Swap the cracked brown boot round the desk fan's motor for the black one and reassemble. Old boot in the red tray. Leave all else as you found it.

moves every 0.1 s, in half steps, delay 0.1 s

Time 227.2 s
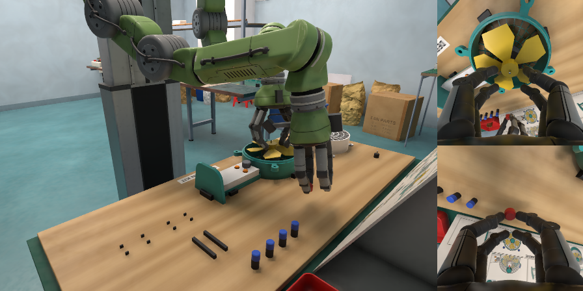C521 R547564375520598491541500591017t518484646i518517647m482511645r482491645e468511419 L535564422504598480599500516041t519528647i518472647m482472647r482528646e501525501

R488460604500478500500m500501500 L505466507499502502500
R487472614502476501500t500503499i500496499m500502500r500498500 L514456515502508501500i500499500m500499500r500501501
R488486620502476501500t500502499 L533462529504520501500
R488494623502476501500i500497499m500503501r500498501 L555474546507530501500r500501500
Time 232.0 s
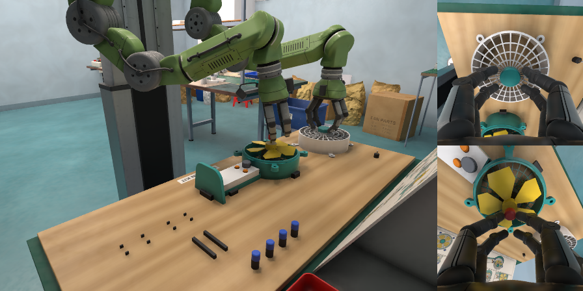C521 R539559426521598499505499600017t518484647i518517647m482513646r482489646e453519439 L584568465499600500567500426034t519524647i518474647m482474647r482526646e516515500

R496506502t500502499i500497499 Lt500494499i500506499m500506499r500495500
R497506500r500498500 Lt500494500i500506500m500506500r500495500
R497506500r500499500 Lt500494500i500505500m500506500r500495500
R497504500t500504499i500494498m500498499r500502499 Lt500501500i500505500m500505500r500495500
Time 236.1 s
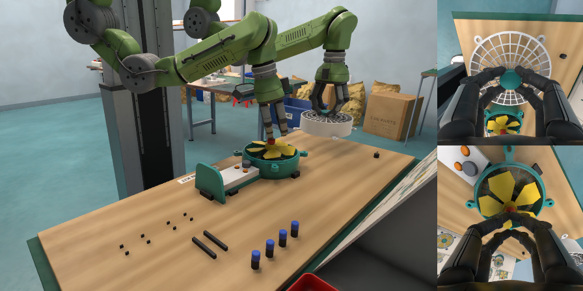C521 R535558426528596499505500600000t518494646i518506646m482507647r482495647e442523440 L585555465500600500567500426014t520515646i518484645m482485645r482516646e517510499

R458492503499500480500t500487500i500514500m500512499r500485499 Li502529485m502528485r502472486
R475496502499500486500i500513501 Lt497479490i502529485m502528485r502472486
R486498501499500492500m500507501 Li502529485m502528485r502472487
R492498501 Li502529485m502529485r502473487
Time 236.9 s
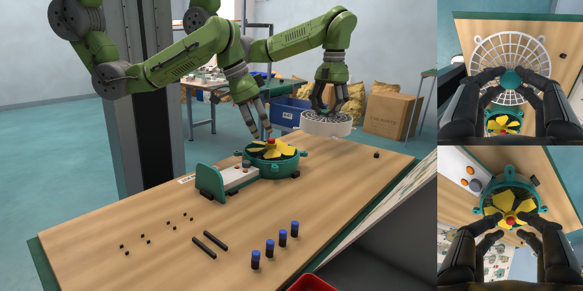C521 R527556427542591498505500600024t518480646i518520647m482520647r482480646e429525443 L584555465500600500567500426014t520515646i518485645m482485645r482516646e518510499

Li502529485m502529485r503473486
Li503529485m503529485r503473487
Li503529485m503529485r503473487
R497498500 Li503529485m503528485r503473487
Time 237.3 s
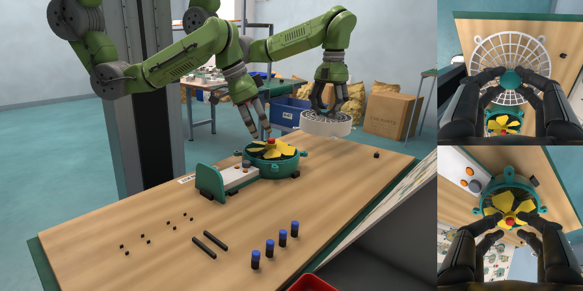C521 R527556427542591498505500600024t518480646i518520647m482520647r482480646e429525443 L584555465500600500567500426014t520515646i518485645m482485645r482516646e518510499

Lt497478489i503529485m503528485r503473487
Li503529485m503528485r503473487
R497500495500496500500t500501500i500498500m500498500r500502500 L494494498i503529485m503529485r503473487
R497502479499488504500t500504499i500493498m500493498r500507498 L484484491498500499500i503529485m503529485r503473487
R499504459499476510500t500501500i500498500m500498500r500501500 L472468481i503529485m503529485r503473487
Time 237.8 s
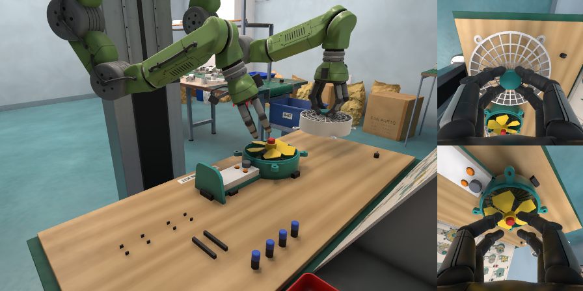C521 R527556426542591499502500600022t518481646i518519647m482519647r482481646e430525442 L584554464500600500567500426014t519515646i518485645m482485645r482516646e517510499

R497508434498458517500i500501500m500501500 L454450468i503529485m503529485r503473487
R494512412496444523500m500503501r500497501 L440440456500502500500i503529485m503529485r503473487
R494514401492436525500e544486472 L430440449i503529485m503529485r503473487e472456499
R495514397489434525500e535490472 L421452444500502500500i503529485m503529485r503473487e472460499
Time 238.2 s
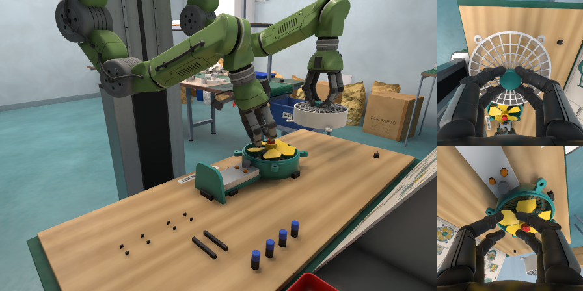C521 R526559410527596509468500595021t518482646i518518646m482518646r482482646e444521434 L573543456501600499566498425014t519515646i518485645m482485645r482516646e512503499

R495512397486432525500 L412470439i503529485m503529485r503473487
R492512397483432525500 L408486435500502503500i503529485m503529485r503473487
R489512397479432521500 L406494431i503529485m503529485r503473487
R488516399475432516500 L408500432499502502500i503529485m503529485r503473487
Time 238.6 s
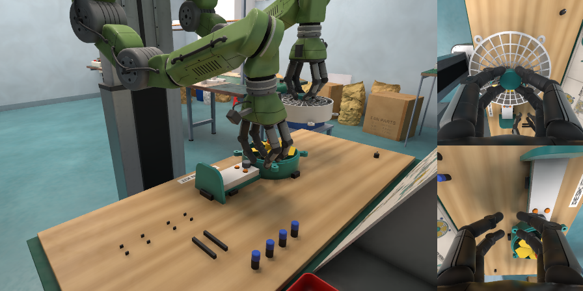C521 R524562387506600507426499567021t518481646i518519646m482519647r482482646e458513422 L555538442501600500565499424014t519515646i518485645m482485645r482516646e506501498

R485514399472432513500 L409506436i503529485m503529485r503473487
R482516396471432509500 L420516446499502502500i503529485m503529485r503473487e490506484
R482516396471432506500 L441534458i503529485m503529485r503473487e492508491
R484518409473440503500 L462548474i503529485m503529485r503473487
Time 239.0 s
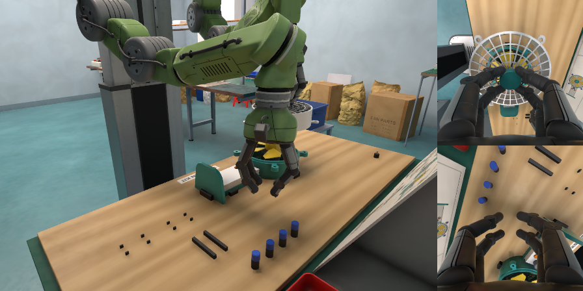C521 R521566363498599489402500522021t518481646i518519646m482519647r482482646e461510415 L537540429501600499564499423014t519515646i518485645m482485645r482516646e504503495

R489518434479456500500 L482554490i503529485m503529485r504473487
R493516457486470498500 L496550499i503529485m503529485r504473487
R496514475490482499500 L499540502i503529485m503529485r504473487
R498510487493490499500 L497526503i504529485m504529485r504473487
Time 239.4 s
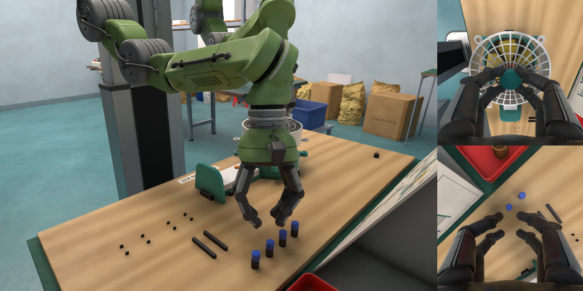C521 R519570349502597477400500492021t518481646i518519646m482519647r482482646e459512414 L534552426501600499564499423014t519515646i518485645m482485645r482516646e503509495

R498508496 L497516503i504529485m504529485r504473487
R497506500498498499500 L500508503i504529485m504529485r504473487
R499504502 L499504502i504529485m504529485r504473487
Li504529485m504529485r504473487
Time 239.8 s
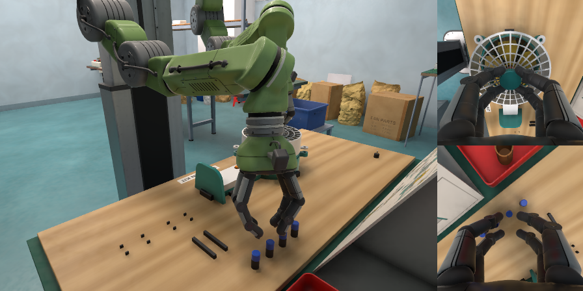C521 R519572348503597475401500488021t518481646i518519646m482519647r482482646e458512414 L534555427501600499564499423014t519515646i518485645m482485645r482516646e503511496

R500500500 L499500502i504529485m504529485r504473487
Re498482499 Li504529485m504529485r504473487
Re499482502 Li504529485m504529485r504473487
L499500502i504529485m504529485r504473487
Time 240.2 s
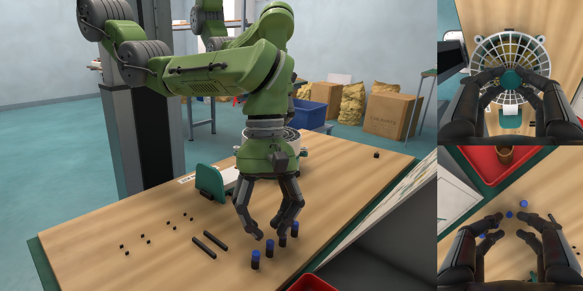C521 R519573347503597475401500488021t518481646i518519646m482519647r482482646e458511414 L534556426501600499564499423014t519515646i518485645m482485645r482516646e503511496

Li504529485m504529485r504473487
Li504529485m504529485r504473487
Li504529485m504529485r504473487
Li504529485m504529485r504473487
Li504529485m504529485r504473487
Li504529485m504529485r504473487
L500498503i504529485m504529485r504473487
R500498503 Li504529485m504529485r504473487
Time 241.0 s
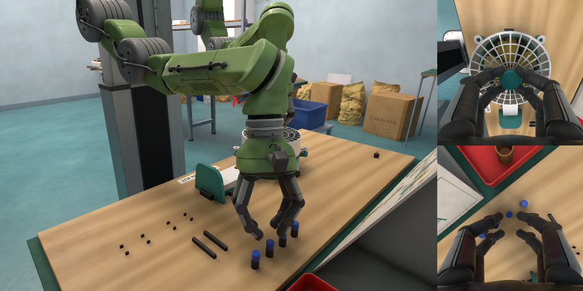C521 R519573347503597475401500488021t518481646i518519646m482519647r482482646e459511414 L534556427501600499564499423014t519515646i518485645m482485645r482516646e503511496

Lt497478488i504529485m504529485r504473487
Li504529485m504529485r504473487
Li504529485m504529485r504473487
Li504529485m504529485r504473488
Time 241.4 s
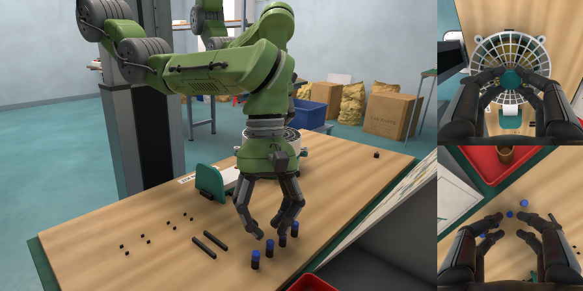C521 R519573347503597475401500488021t518481646i518519646m482519647r482482646e459511414 L534556427501600499564499423014t519515646i518485645m482485646r482516646e503511496

L499500502502500501500i504529485m504529485r505473488
L499502502503500503500i504529485m504529485r505473488
L500504500i504529485m504529485r505473487
L500508500i504529485m504529485r505473487
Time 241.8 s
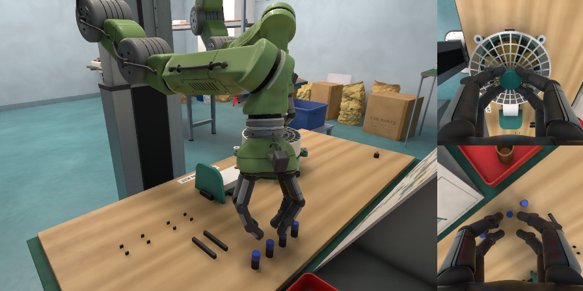C521 R519572347503597475401500488021t518481646i518519646m482519647r482482646e459511414 L534556426500600500564501423014t519515646i518485645m482485646r482516646e504511495

L500510503i504529485m504529485r505473487
L500508503t498481491i503525488m503525488r503477490
L499506502t499492497i502511496m502511496r502490497
L499506502t500501500i500500501m500501500r500501500
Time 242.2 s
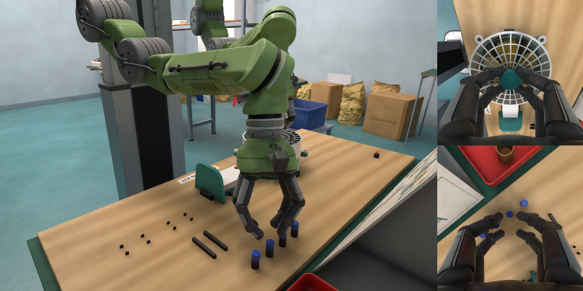C521 R519572348503597475401500488021t518481646i518519646m482519647r482482646e459511414 L535558426500600500564500423015t519515646i518484646m482485646r482516646e504511495

R499500502 Lt500501500i500499500m500499500r500501500
Lt500501500m500499500r500501500
Lt499502500i500499499m500499500r500502500
Lt499504500i500497500m500496500r500505500
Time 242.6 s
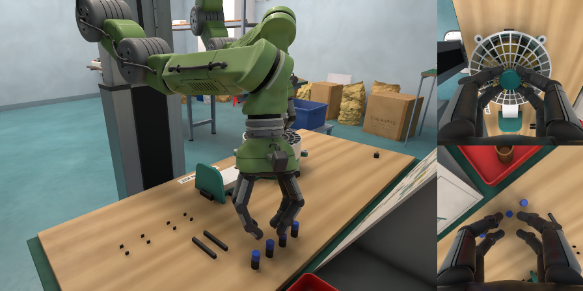C521 R519573348503597475401500488021t518481646i518519646m482519647r482482646e459511414 L535558426500600500564500423021t520518646i518481646m482482646r482518646e504511495

Lt499512500i500490500m500489500r500512500
Lt499513500i500488500m500487500r500514500
L497500503t499513501i500487501m500487501r500514501
L497494503t499508501i500490501m500490501r500510501
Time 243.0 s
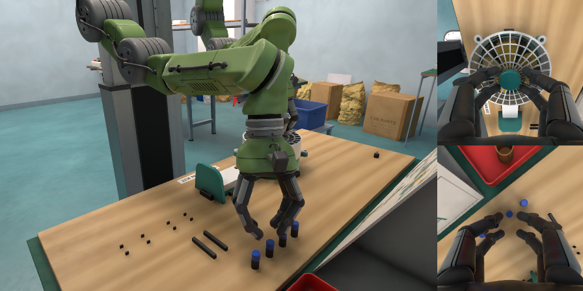C521 R519573348503597475401500488021t518481646i518519646m482519647r482482646e459511414 L535558426500600500564500423045t518531646i518471646m482471646r482530646e504511495

L499484502t500500501m500493501
L499476502t500496500i500502500m500501500r500499500
L499478502t501495500i500505500m500504500r500495500
L497486503m500505500
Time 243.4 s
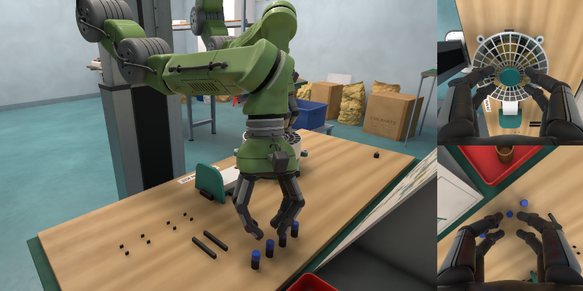C521 R519573348503597475401500488021t518481646i518519646m482519647r482482646e459511414 L535554426500600500564500423047t518530647i518468647m482467647r482533647e504510495

L499492502r500496500
L499494502m500502500
hold
L499498502
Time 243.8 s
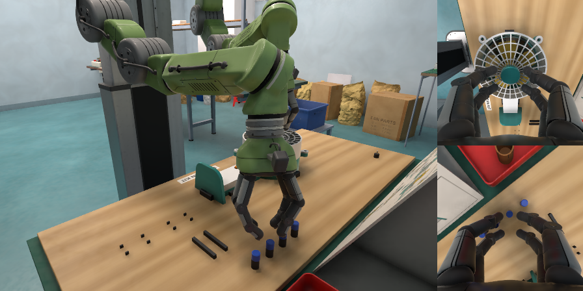C521 R519573348503597475401500488021t518481646i518519646m482519647r482482646e459511414 L535553426500600500564501423043t519529647i518470647m482471647r482529647e504509495

hold
hold
L499498502
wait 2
R499504502 L499496502495498506500t500498500i500502500m500502500r500498500
R499508502 L499492502489498512500t500495500i500505500m500505500r500495500
R499514502 L500486503482498521500t500495500m500505500
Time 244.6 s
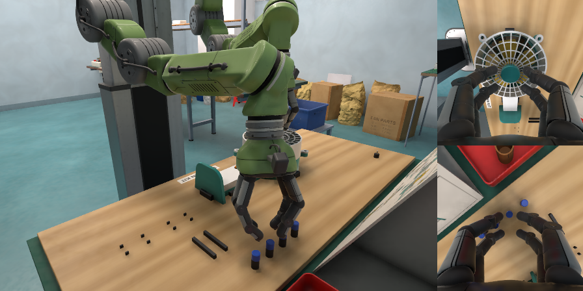C521 R519574348503597475401500488021t518481646i518519646m482519647r482482646e459511414 L534552426495600496565500424039t519527647i518472647m482473647r482527647e504509495

R500518500 L500482503475496529500t500495500i500505500m500505500r500495500
R502516501 L499484502472496532500t500495500i500505500m500505500r500495500
R499510502498500499500t500502500i500498500m500497500r500502500 L499488502474496530500t500495500i500505500m500505500r500495500
R499504502t500504500i500495500m500495500r500505500 L497498500482498521500t500495500i500505500m500505500r500495500
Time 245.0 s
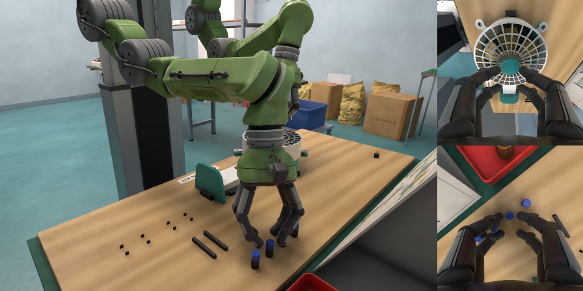C521 R519577347503597474401500488021t518482646i518519646m482518647r482482646e459512414 L534549426474594477567500426026t519520647i518478647m482479647r482521647e505512499

Rt500504500m500495500 L496508499489498512500t500495500i500505500m500505500r500495500
Rt500504500i500495500m500495500r500505500 L496510499495500506500t500495500i500505500m500505500r500495500
Rt500504500i500495500m500495500r500505500 L494508500t500495500i500505500m500505500r500495500
Rt500504500i500495500m500495500r500505500 L496506502t500495500i500505500m500505500r500495500
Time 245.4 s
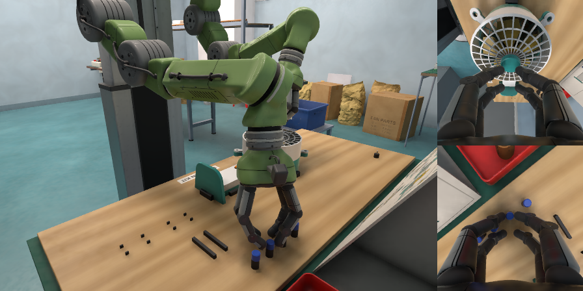C521 R519577347503597474401500488011t518486647i518514647m482512647r482488647e459512414 L533551425468591472567500426014t519514647i518484647m482484647r482516647e505514500

Rt500499500i500501500m500495500r500505500 L499502502t500496500i500505500m500505500r500495500
Ri500501500m500495500r500505500 Lt500499500i500501500m500501500r500499500
Rm500495500r500505500 Lt500494497i500509496m500509496r500491496
Rt500507497i500489496m500492496r500508496 Lt500499500i500502500m500502500r500498500
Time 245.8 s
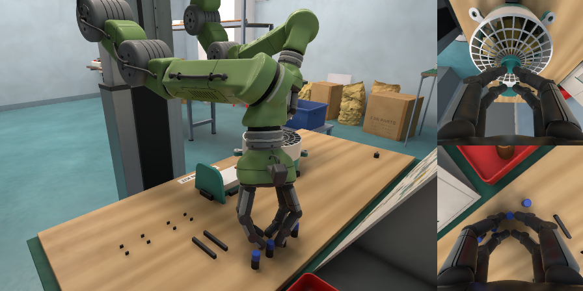C521 R519577347503597474401500488013t518486647i518514647m482507647r482493647e459512414 L533551425469591472567500426005t519510646i518489646m482489646r482511646e505515500

R499492502t500518492i500474487m500478486r500522487 Lt500495499i500507498m500507498r500493498
R499484502t500527486i500463477m500466475r500534476 Lt500492497i500511495m500511495r500489495
R499466502t500528484i500462474m500464473r500535474 Lt500502501i500498501m500498501r500502501
R497448503500498500500m500465475
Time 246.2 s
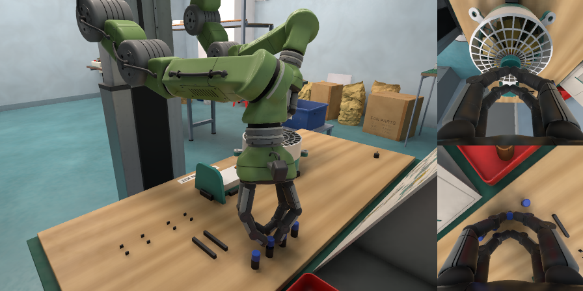C521 R519574347503597474401500488006t518489646i518511646m482505645r482495645e458511414 L533551425469591472567500426000t519506645i518493645m482494645r482506645e505515500

R497434513500494500500
R492430527500488500500r500534475
R485446553502476501500
R481468579502462501500
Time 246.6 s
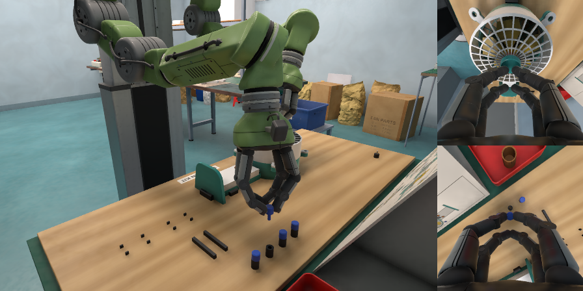C521 R518560354507596475403501478006t518489645i518511646m482505645r482495645e454511418 L533551425469591472567500426004t519510647i518490646m482490646r482510646e505515500

R476486596499454502500
R473496607500448503500
R474502611502446501500e436508561 Le501502498
R476502609502446501500
